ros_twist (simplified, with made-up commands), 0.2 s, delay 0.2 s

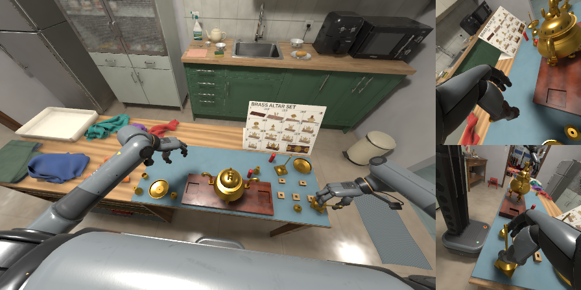R 350 -446 113, -33 15 -93, 18 98 9, 44, tips 17 17 123, 26 77 125, 6 77 125, -13 41 67. L 454 233 214, 0 1 -100, -70 71 0, 52, tips 17 -12 123, 27 -81 125, 6 -81 125, -13 -40 66. Base. Camera 124 8 772, 60 7 -80, 11 -99 0

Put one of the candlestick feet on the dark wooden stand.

right_twist: {linear: {x: -0.004, y: -0.001, z: 0.000}, angular: {x: 0.00, y: 0.00, z: 0.00}}
right_gripper: {position: 0.044}
right_thumb: {thumb_x: 0.000, thumb_y: 0.000, thumb_z: 0.000}
right_index: {index_x: 0.000, index_y: 0.000, index_z: 0.000}
right_middle: {middle_x: 0.000, middle_y: 0.000, middle_z: 0.000}
right_ring: {ring_x: 0.000, ring_y: 0.000, ring_z: 0.000}
left_twist: {linear: {x: 0.000, y: 0.000, z: 0.000}, angular: {x: 0.00, y: 0.00, z: 0.00}}
left_gripper: {position: 0.052}
left_thumb: {thumb_x: 0.000, thumb_y: 0.000, thumb_z: 0.000}
left_index: {index_x: 0.000, index_y: 0.000, index_z: 0.000}
left_middle: {middle_x: 0.000, middle_y: 0.000, middle_z: 0.000}
left_ring: {ring_x: 0.000, ring_y: 0.000, ring_z: 0.000}
cmd_vel: {linear: {x: 0.000, y: 0.000}, angular: {z: 0.00}}
